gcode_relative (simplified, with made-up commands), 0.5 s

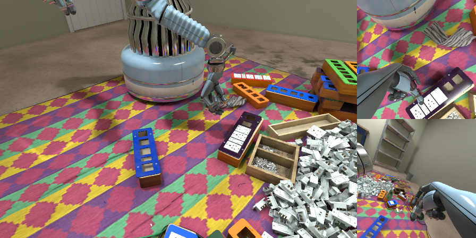R 520 -17 496, 1 31 -95, 77 61 21, 25, tips 16 68 127, 26 110 127, 7 110 127, -10 63 72, -20 60 62. L 313 435 147, 15 80 -58, 10 57 82, 39, tips 16 -61 128, 26 -117 127, 7 -118 127, -9 -63 71, -21 -60 63. Camera 994 545 591, -73 -33 -60, -41 91 0

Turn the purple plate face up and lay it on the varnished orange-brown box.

M2
